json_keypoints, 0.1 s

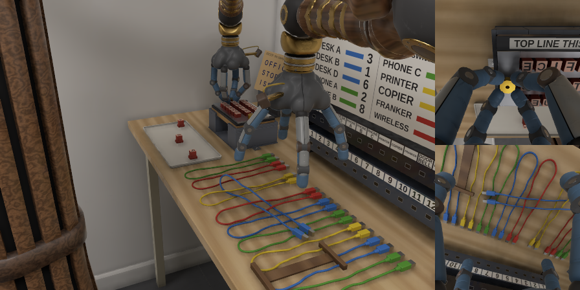R 364 -343 178, 0 0 -100, 67 74 0, 195, tips 0 -110 179, 110 0 179, 0 110 179, -110 0 179. L 683 161 114, 0 0 -100, 43 -90 1, 23, tips 0 21 179, 21 1 178, 0 -22 178, -22 0 178. Camera -273 -792 550, 62 66 -42, 73 -69 0
{"right": {"points": [364.0, -343.3, 298.4, 291.8, -422.9, 178.2, 436.3, -263.2, 178.6], "thumb": [0.0, -109.6, 179.1], "index": [110.1, 0.1, 179.3], "middle": [0.0, 109.7, 179.1], "ring": [-109.8, -0.1, 179.0]}, "left": {"points": [682.5, 161.5, 234.5, 692.3, 141.7, 114.6, 673.8, 180.3, 114.4], "thumb": [0.0, 20.7, 178.7], "index": [21.2, 0.6, 178.2], "middle": [-0.3, -21.7, 178.5], "ring": [-21.9, -0.2, 178.2]}}

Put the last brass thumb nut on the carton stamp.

{"right": {"points": [364.1, -343.5, 298.3, 291.9, -423.0, 178.1, 436.4, -263.3, 178.5], "thumb": [0.0, -109.5, 179.2], "index": [110.0, 0.1, 179.4], "middle": [0.0, 109.5, 179.2], "ring": [-109.7, -0.1, 179.1]}, "left": {"points": [683.7, 160.4, 238.7, 692.7, 141.3, 118.6, 674.0, 180.4, 118.8], "thumb": [0.0, 21.5, 178.4], "index": [21.2, 0.6, 177.2], "middle": [-0.2, -22.5, 178.2], "ring": [-22.5, -0.2, 177.7]}}
